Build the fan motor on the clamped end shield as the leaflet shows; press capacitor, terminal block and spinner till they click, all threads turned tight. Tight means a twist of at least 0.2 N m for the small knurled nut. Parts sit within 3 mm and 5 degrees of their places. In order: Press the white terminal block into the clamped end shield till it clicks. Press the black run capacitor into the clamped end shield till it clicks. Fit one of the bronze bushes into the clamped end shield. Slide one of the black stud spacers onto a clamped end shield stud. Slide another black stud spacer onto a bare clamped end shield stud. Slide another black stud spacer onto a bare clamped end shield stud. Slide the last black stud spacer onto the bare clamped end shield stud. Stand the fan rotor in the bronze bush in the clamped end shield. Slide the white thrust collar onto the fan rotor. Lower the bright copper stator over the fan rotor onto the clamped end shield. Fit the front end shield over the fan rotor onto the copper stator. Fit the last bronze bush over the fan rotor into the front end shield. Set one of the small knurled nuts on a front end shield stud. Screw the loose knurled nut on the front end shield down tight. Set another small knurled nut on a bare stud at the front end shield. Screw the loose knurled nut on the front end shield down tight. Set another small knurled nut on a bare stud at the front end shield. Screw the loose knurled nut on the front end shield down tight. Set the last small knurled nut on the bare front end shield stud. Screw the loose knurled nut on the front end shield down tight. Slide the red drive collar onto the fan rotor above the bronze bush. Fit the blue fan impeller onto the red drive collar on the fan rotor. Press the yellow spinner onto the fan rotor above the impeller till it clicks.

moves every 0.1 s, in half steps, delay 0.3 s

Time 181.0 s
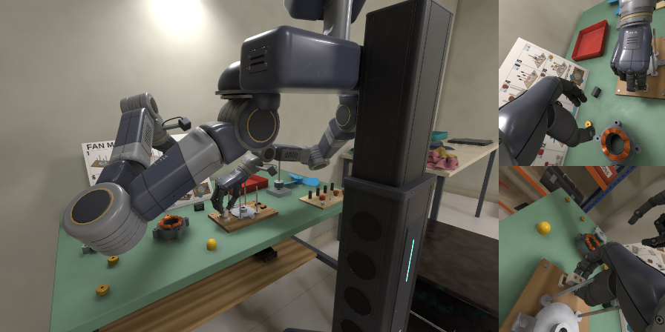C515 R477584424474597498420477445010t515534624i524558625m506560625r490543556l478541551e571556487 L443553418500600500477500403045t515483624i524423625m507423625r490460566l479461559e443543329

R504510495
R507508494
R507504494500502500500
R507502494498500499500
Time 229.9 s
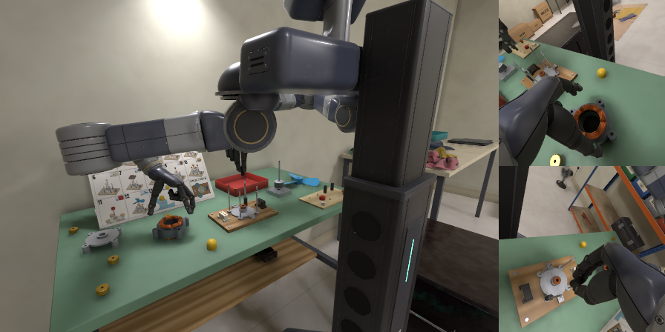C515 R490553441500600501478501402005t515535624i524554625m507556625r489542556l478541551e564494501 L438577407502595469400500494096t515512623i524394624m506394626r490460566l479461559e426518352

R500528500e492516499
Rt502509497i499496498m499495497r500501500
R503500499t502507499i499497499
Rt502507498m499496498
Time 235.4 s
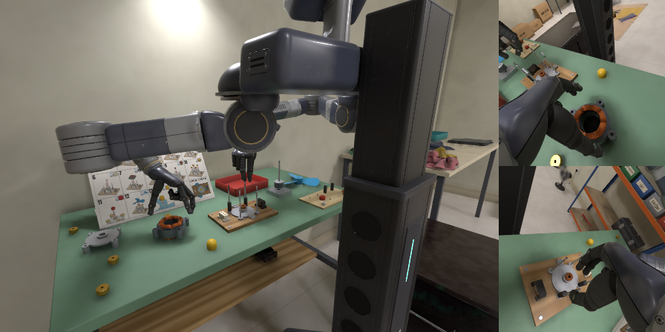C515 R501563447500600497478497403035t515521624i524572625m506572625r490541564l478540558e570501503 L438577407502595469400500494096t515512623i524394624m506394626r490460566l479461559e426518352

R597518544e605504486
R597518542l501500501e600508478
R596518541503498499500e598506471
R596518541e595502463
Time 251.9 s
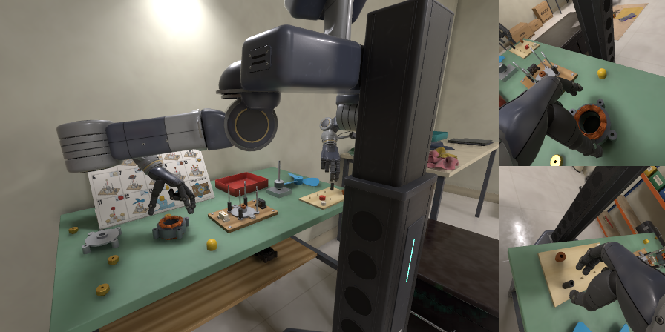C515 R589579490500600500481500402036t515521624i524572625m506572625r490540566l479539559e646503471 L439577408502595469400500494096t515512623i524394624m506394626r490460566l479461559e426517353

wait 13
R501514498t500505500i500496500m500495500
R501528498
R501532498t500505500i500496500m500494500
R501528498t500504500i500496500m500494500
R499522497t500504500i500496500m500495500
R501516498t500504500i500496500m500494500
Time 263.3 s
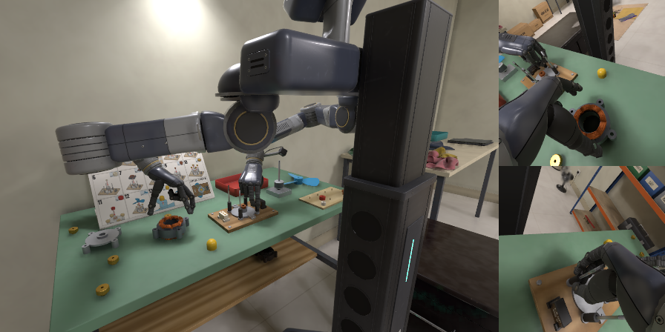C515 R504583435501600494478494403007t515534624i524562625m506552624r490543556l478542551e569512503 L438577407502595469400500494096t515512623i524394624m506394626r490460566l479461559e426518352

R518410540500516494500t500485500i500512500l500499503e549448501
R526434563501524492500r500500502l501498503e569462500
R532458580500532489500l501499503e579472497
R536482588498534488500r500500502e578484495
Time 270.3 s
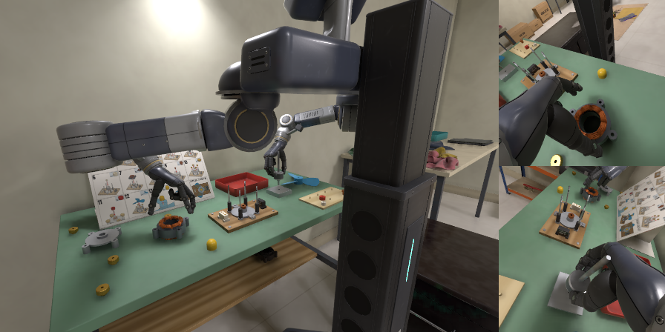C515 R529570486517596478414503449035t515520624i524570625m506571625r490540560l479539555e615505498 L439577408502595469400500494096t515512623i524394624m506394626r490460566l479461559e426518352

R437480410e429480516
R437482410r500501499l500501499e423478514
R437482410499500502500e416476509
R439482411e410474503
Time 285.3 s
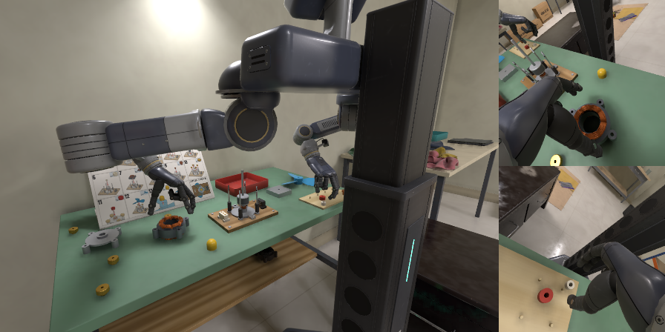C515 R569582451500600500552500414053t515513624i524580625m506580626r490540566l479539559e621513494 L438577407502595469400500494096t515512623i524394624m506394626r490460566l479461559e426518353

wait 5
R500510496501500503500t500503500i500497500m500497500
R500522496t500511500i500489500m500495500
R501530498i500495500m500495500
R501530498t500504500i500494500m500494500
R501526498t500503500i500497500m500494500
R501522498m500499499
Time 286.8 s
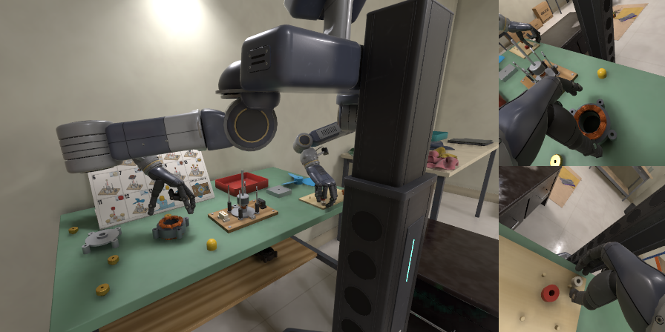C515 R569591451499600500552501414032t515523625i524570626m506572625r490540566l479539559e620518494 L438577407502595469400500494096t515512623i524394624m506394626r490460566l479461559e426518353

Rt500498500
hold
hold
Rt500505500i500495500m500495500
hold
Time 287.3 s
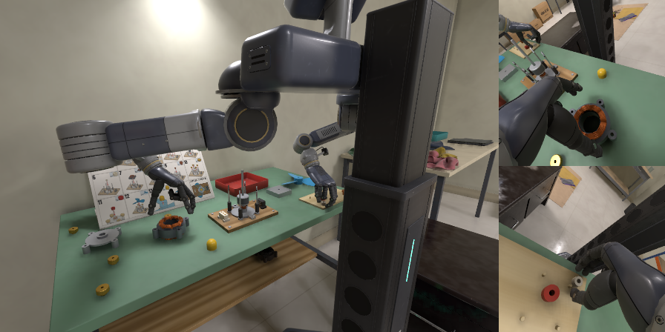C515 R569591451499600500552501414031t515524624i524570625m506570625r490540566l478539560e620518494 L438577407502595469400500494096t515512623i524394624m506394626r490460566l479461559e426518353

Ri500495500m500495500
Rt500504500i500495500m500495500
Rt500504500i500495500m500495500
Ri500495500m500495500
Rt500504500i500495500m500495500
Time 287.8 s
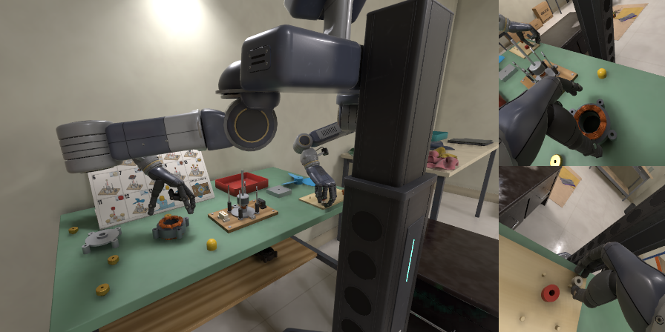C515 R569591451499600500552501414021t515529624i524565625m506564625r490540566l478539560e620518494 L438577407502595469400500494096t515512623i524394624m506394626r490460566l479461559e426518353

Rt500504500i500499500m500495500
Rt500499500m500494500
Rt500503499i499496499m500499499
Rt500508498i499494499m500498498r500500498l501500498
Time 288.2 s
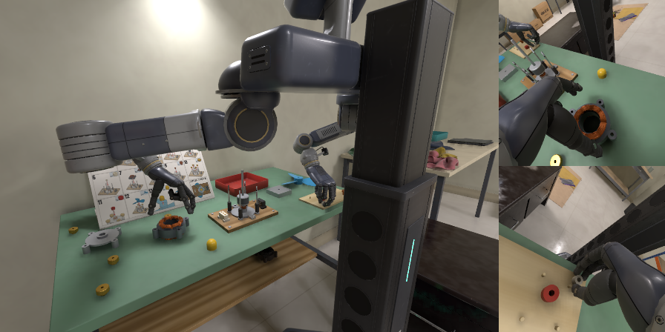C515 R569591451499600500552500414012t515532625i524560626m506558626r490540566l478539560e620518494 L438577407502595469400500494096t515512623i524394624m506394626r490460566l479461559e426518353

Rt501511497i499494498m500498498r500500497l501500497
R503496499t501509498i499496499r500500497
R503480499i499495498r500500497l501500497
R499458497500502500500r500500497e501474503
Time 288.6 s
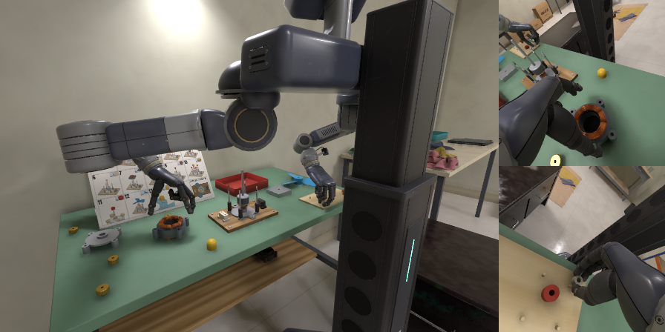C515 R569591451499600500552501414010t515532624i524559626m506557625r490540565l479539559e620518494 L438577407502595469400500494096t515512623i524394624m506394626r490460566l479461559e426518353

R486434497500504500500r500500497l501500498e491468507
R469422492500508500500t501509497m500496498r500500497l500500498e477466514
R441430487500514500500t501511497i499494498l500500498
R419442482500520500500t501512496i499493498r500501497l500500498
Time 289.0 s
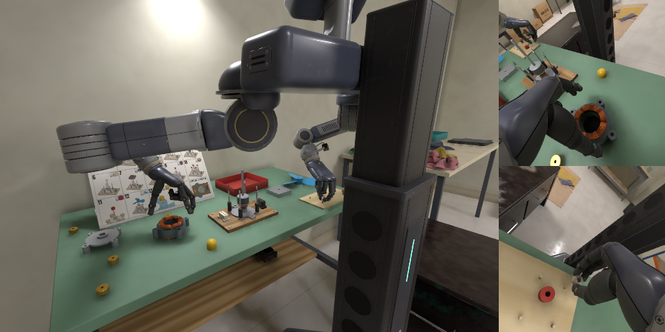C515 R568584451499600500551501414010t515533624i524559626m506557625r490540561l479539555e621515494 L439577408502595469400500494096t515512623i524394624m506394626r490460566l479461559e426518353

R409450480500524500500l500501498e416490533
R408454478500524500500e413484527 Le499500502
R408454478500524500500e414484519 Le500500500
R408452478499524502500t501510497m499495498r500501499l500501499e419482513
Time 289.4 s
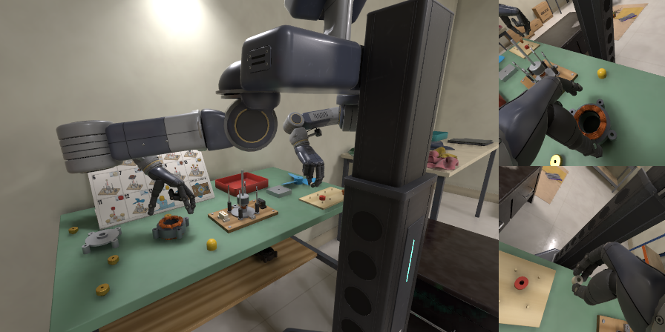C515 R554569448500600501540501408009t515534624i524559626m507557625r490540558l479539553e611511500 L438577407502595469400500494096t515512623i524394624m506394626r490460566l479461559e426518353

R407454479499524502500e423476508
R407454479499522502500e421474503
R407454479499522502500r499501499l500501500e423478499
R409454480499524502500e426474491
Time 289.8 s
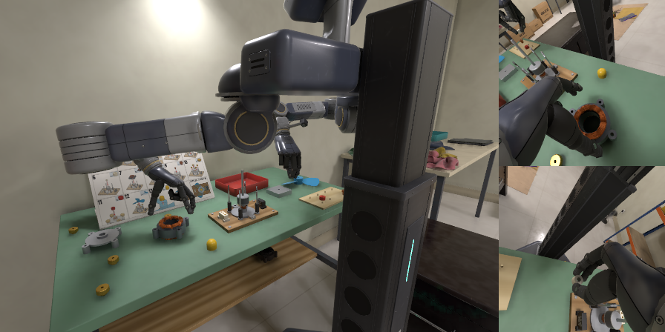C515 R533559444500600501523501403009t515534624i524559626m506557625r490541557l478541551e592506504 L438577407502595469400500494096t515512623i524394624m506394626r490460566l479461559e426518352

R411456481499524502500e432472487
R411458481499524502500e431476483
R411468479500524500500e432480481
R419488482502522501500e440490482
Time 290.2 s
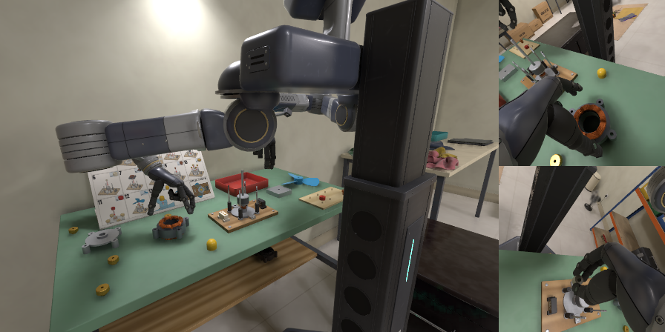C515 R512549440500600501506501400009t515534624i524559626m506557625r490542556l478542551e575500504 L438577407502595469400500494096t515512623i524394624m506394626r490460566l479461559e426517353

R451516489501512503500e463506489
R483534495499504502500e487518499
R500526500e496512500
hold
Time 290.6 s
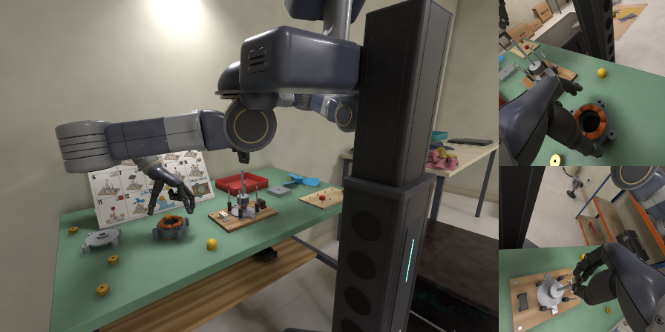C515 R493544436501600501489501401009t515534624i524558626m506557625r490542556l478542551e560496500 L438577407502595469400500494096t515512623i524394624m506394626r490460566l479461559e426517353

hold
hold
hold
hold
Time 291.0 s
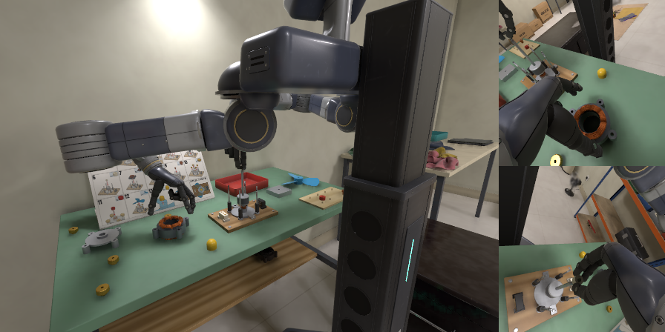C515 R492549435500600500488500401009t515534624i524558626m506557625r490542556l478542551e558498500 L438577407502595469400500494096t515512623i524394624m506394626r490460566l479461559e426517353

R504500502
hold
hold
hold
hold
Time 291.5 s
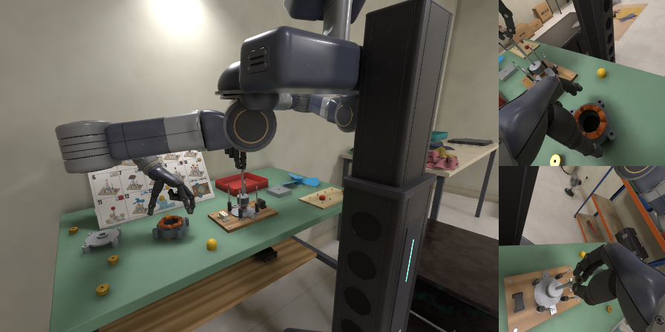C515 R492549436500600500488500401009t515534624i524558626m506557625r490542556l478542551e558498500 L438577407502595469400500494096t515512623i524394624m506394626r490460566l479461559e426517352

hold
R504498500i498492497m500496499r500501500
hold
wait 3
R502502501498500499500
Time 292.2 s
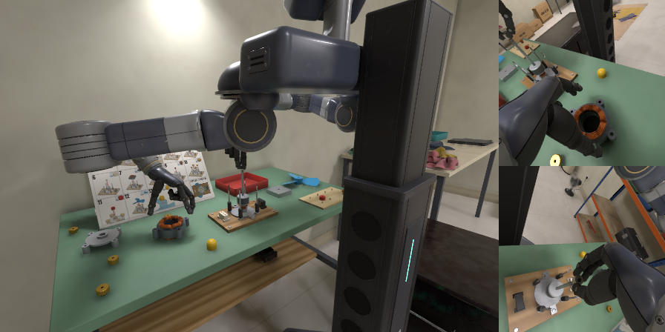C515 R493549436500600500488500401009t515534624i524558625m506557625r490543556l478542551e558498500 L438577407502595469400500494096t515512623i524394624m506394626r490460566l479461559e426517352

R503506503497500497500
R503508503
R502506501
R503506499
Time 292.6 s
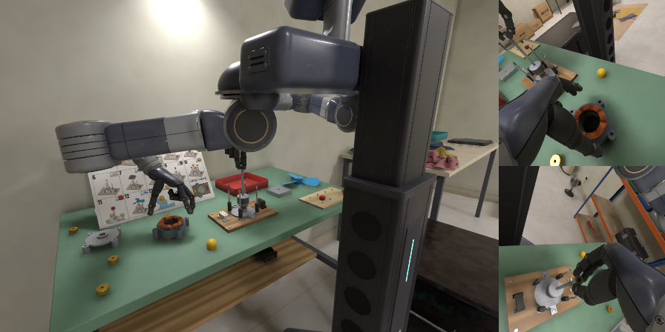C515 R492549436501600500488500401009t515534624i524558625m506557626r490543556l478542551e558498500 L438577407502595469400500494096t515512623i524394624m506394626r490460566l479461559e426517352

R503506499
hold
R504500500
hold
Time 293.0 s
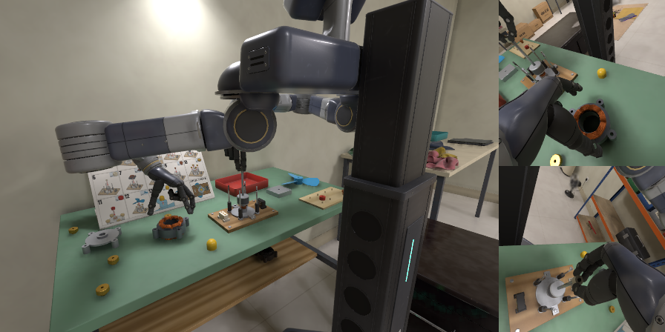C515 R492551436502600499488499401009t515534624i524558625m506557626r490543556l478542551e558499500 L438577407502595469400500494096t515512623i524394624m506394626r490460566l479461559e426517352

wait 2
R503518499
R503542499
R502560501e496528500
R502568501e496530500
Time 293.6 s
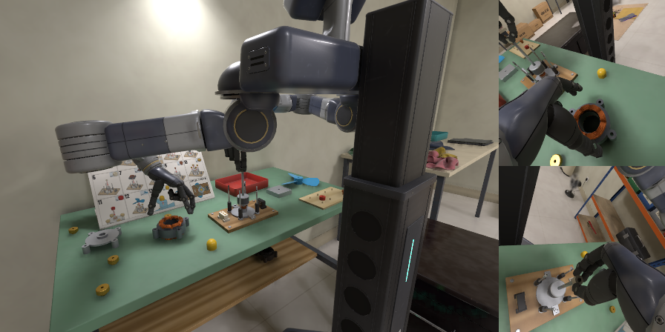C515 R493551436502600499488499401009t515534624i524558625m506557626r490543556l478542551e558500500 L438577407502595469400500494096t515512623i524394624m506394626r490460566l479461559e426517352

R502568501e496534500
R503560499
R503540499
R502520501
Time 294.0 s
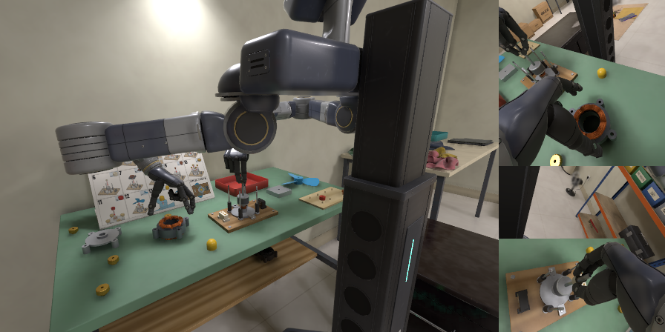C515 R492563436502600499488499401009t515534624i524558625m506557626r490543556l478542551e558506500 L438577407502595469400500494096t515512623i524394624m506394626r490460566l479461559e426518352

R504508502
hold
hold
hold
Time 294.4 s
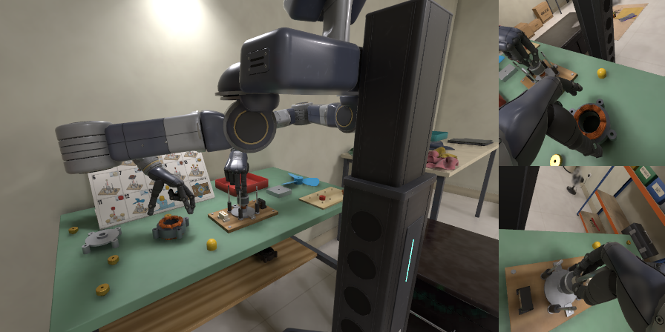C515 R492573436502600499489499401009t515534624i524558625m506557626r490543556l478542551e557511500 L438577407502595469400500494096t515512623i524394624m506394626r490460566l479461559e426518352

R503500499
hold
hold
hold
hold
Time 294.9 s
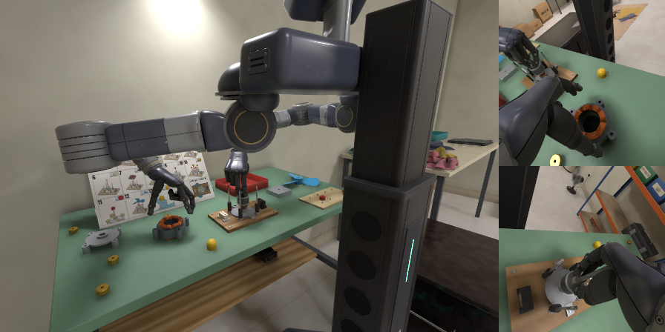C515 R492573436502600499488499401009t515534624i524558625m506557626r490543556l478542551e557511500 L438577407502595469400500494096t515512623i524394624m506394626r490460566l479461559e426518352

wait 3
R502498501t501509498i498494498 L502512501500502500500
Rt500504499i499497499m500499499 L501528503
R503496499t500499500i500501500m500501500 L501534503500502500500
R503494499t500498500i500502500m500502500 L501534503
R504478500t500497500i500503500m500503500 L502532501
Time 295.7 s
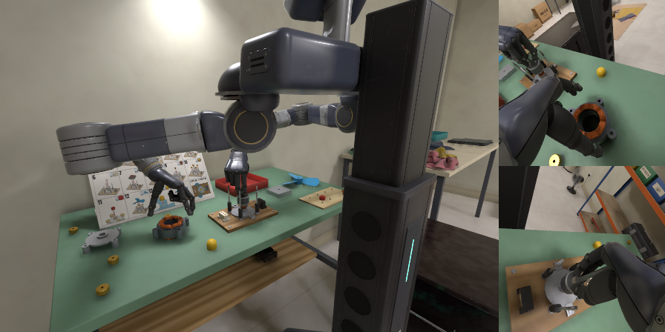C515 R492573436502600499488499401009t515533624i524558625m506557625r490543556l478542551e557511500 L438579407502595469400500495096t515512623i524394624m506394626r490460566l479461559e426518353

R504456500t500496500i500504500m500504500e506478502 L503526499
R503428499t500495500i500507500m500509500r500498503l501498502e503458499 L503514499
R504406500r500499503l500499503e504450500 Le499498502
R514398503i500503500r500498506l501498506e516454502
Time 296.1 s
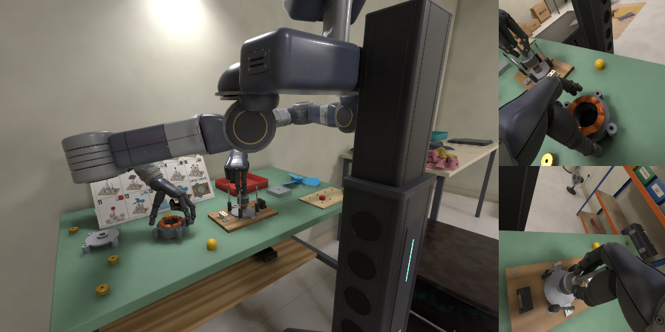C515 R493570436502600499489499401015t515530624i524561626m506560625r490543556l478542551e557510500 L438587408502595469400500495096t515512623i524394624m506394626r490460566l479461559e426523354

R530410510r500499505e532460506
R562458523498496499500r500500504l500500503e557486514
R588502534498494499500r500500502l500500502e584508521
R599526538500494500500r500500502l500500502e598522520
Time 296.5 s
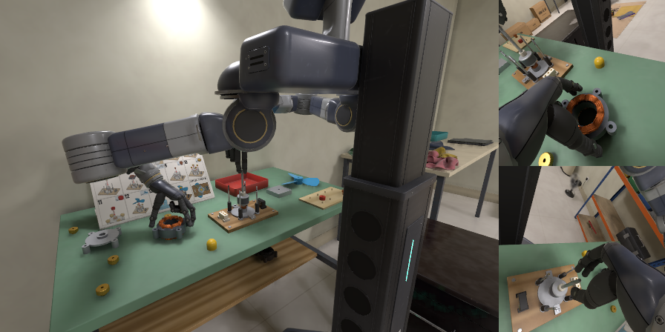C515 R494550437501600499488499401026t515526624i524567626m506568626r490541561l478540556e559500500 L438588408502595469400500495096t515512623i524394624m506394626r490460566l479461559e426523355

R602532537500494500500e605522512 L504498500
R600534536500492500500r500500502e604524504
R600534536498492499500e608524494
R600534536498494499500e606526485
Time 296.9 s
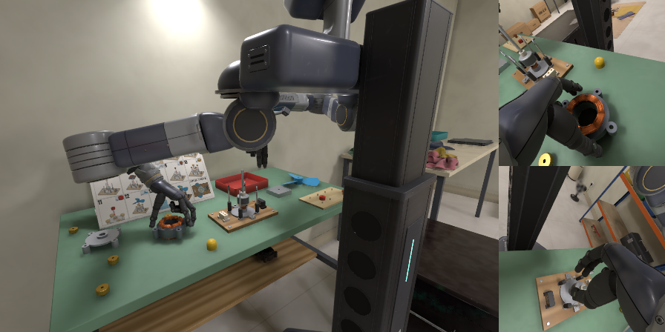C515 R513550444501600499492499400026t515526624i524567626m506568626r490541565l478539559e576500504 L438588408502595469400500495096t515512623i524394624m506394626r490460566l479461559e426523355

R600534536500494500500e609526475
R600532536500494500500e603516464
R600532536500494500500e601516454
R598532535501492498500e596516448 Le499498502
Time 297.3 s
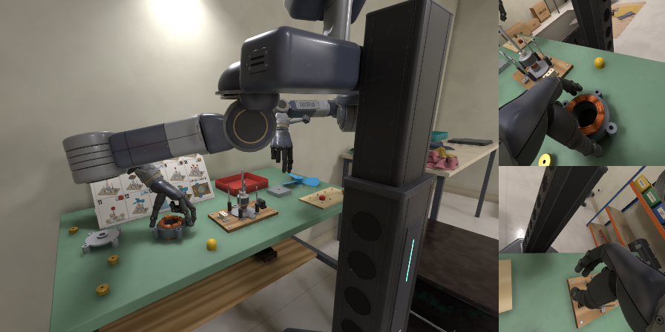C515 R534558452500600498497498400026t515526624i524567626m506568626r490541566l478539559e601506503 L438588408502595469400500495096t515512623i524394624m506394626r490460566l479461559e426523355

R597534537501492498500e589512441 Le499496502
R599534538500494500500e582508436
R599532538500494500500e573504432 Le501504503
R599532538501494498500e562500432
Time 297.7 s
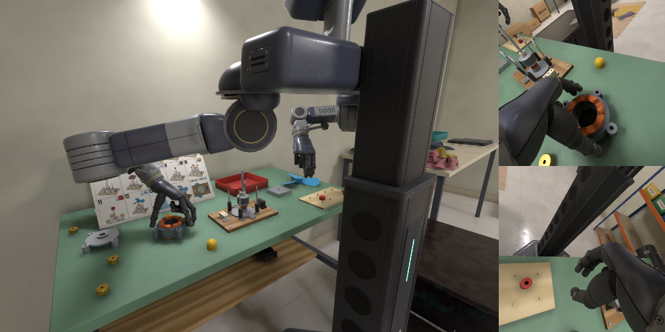C515 R556565460500600498502498400026t515526624i524567626m506568626r490541566l478539559e625510492 L438588408502595469400500495096t515512623i524394624m506394626r490460566l479461559e426523355

R599534538501492498500e547480442
R599534538501492498500e536462448
R595530537501494498500e523444460
R579526530501496498500e514458471
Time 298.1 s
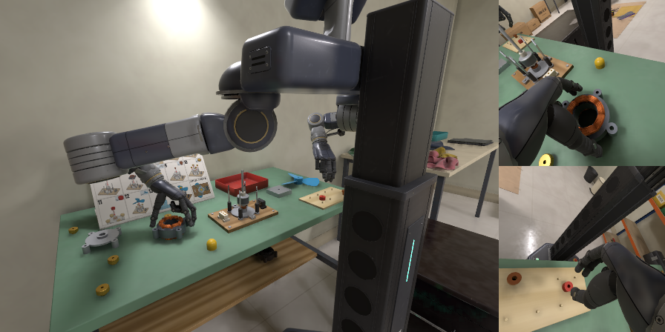C515 R578573468499600497507497400026t515526624i524567626m506568626r490541566l478539559e642511477 L438588408502595469400500495096t515512623i524394624m506394626r490460566l479461559e426523355

R556516523501496498500e503470488
R529508509e499482497
R510502502
hold
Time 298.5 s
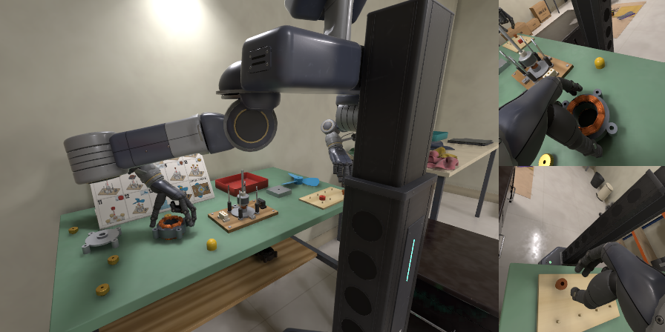C515 R596579475500600496511496401026t515526624i524567626m506568626r490541566l478539559e648502466 L438588408502595469400500495096t515512623i524394624m506394626r490460566l479461559e426523355

hold
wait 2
R498500499 L499498497
R496500498
L499500497
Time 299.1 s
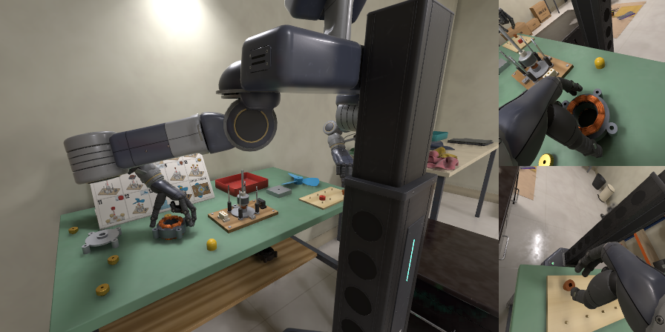C515 R599580476500600497512497401026t515526624i524567626m506568626r490541566l478539559e649500466 L438588408502595469400500495096t515512623i524394624m506394626r490460566l479461559e426523355

hold
R501498498
hold
hold
hold
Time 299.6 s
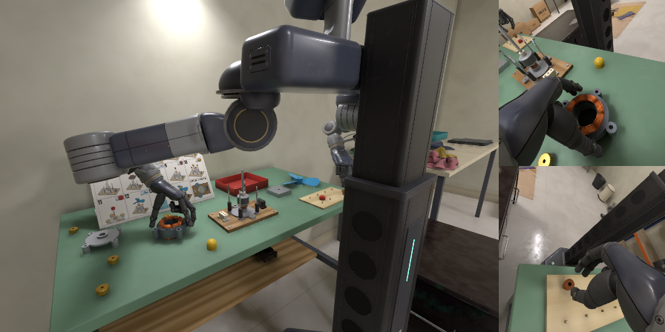C515 R598580476500600497512497401026t515526624i524567626m506568626r490541566l478539559e648500466 L438588408502595469400500495096t515512623i524394624m506394626r490460566l479461559e426523355

hold
Lt500490502i500508501m500505500
hold
Lt500491501i500507501
Lt500495500i500505500m500504500
Lt500501500i500505500m500505500
Li500504500
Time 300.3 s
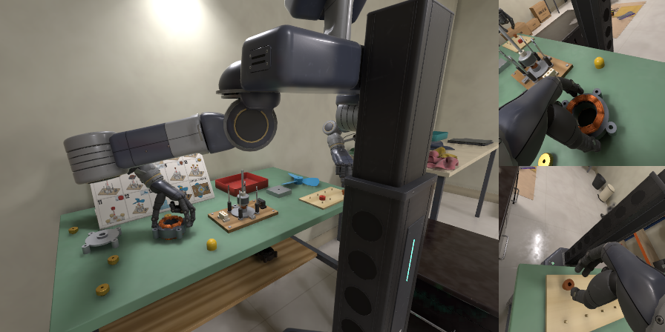C515 R598580476500600497512497401026t515526624i524567626m506568626r490541566l478539559e648500466 L438588408502595469400500495089t515504625i524402625m506398625r490460566l479461559e426523355

Li500499500m500505500
Lm500505500
Lm500505500
Lm500505500
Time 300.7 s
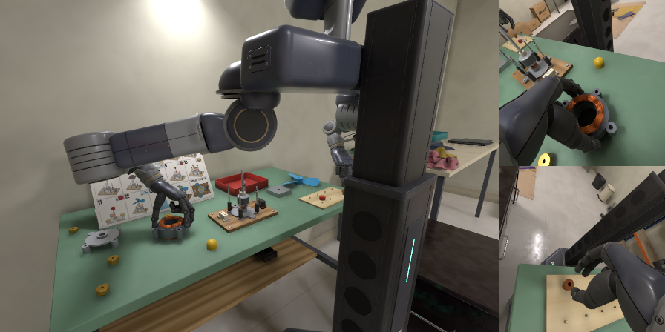C515 R598580476500600497512497401026t515526624i524567626m506568626r490541566l478539559e648500466 L438588408502595469400500495085t516504624i524406625m506403625r490460566l479461559e426523355

Lt499499500m500501500
Lt500488502i500506501m500505500r500500499l500500499
Lt500476501i499511501m500511499r500500497l500500497
Lt501469500i499515501m500515498
L501488498m500515498r500500497l501499497
L503466499i499514500m500516498r500500497l501499498
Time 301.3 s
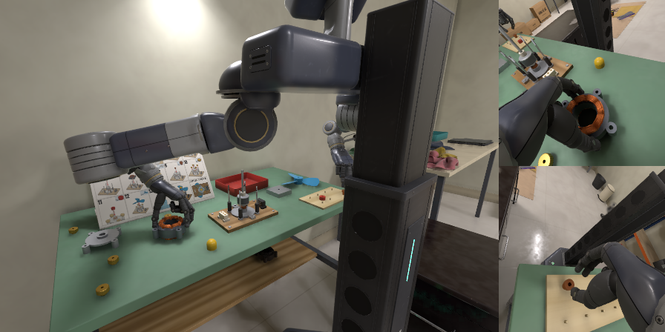C515 R598580476500600497512497401026t515526624i524567626m506568626r490541566l478539559e648500466 L438588408502595469400500495081t515503625i524406626m506407626r490460565l479461559e426523355

L510436502500498500500l501499498
L521406511502492501500r500500497l500500498e495452491
L541404521500486500500l500500498e494434500
L562420529500480500500t503472499r500499497l500500498e496442500
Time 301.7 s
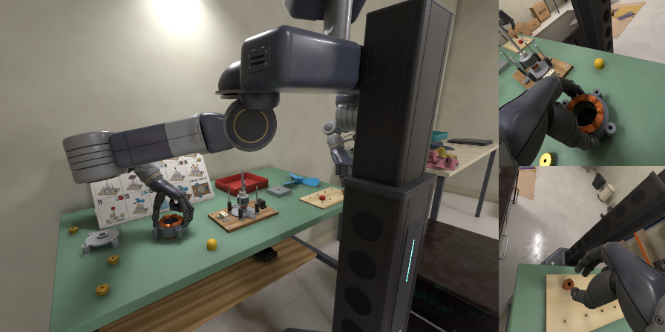C515 R598580476500600497512497401026t515526624i524567626m506568626r490541566l478539559e648500466 L438586408502595469400500495077t514500625i524408626m506408625r490460562l479460555e426522354

L574436536500474500500e497466503
L577440540500472500500e500476506
L577438540501472498500r499499499l500499499e499482508
L577440538501472498500
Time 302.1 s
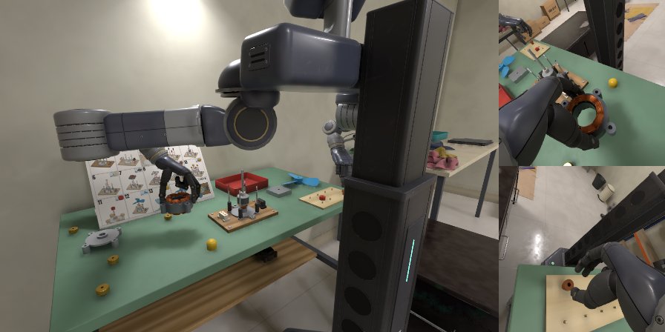C515 R598580476500600497512497401026t515526624i524567626m506568626r490541566l478539559e648500466 L446568412504595470401500486077t514500625i524408626m506408625r491460558l479460553e425511353

L577440538500472500500
L577442538500472500500r500499499l500499499e498476521
L577440540501472498500e499468523
L575440539501472498500e501458524
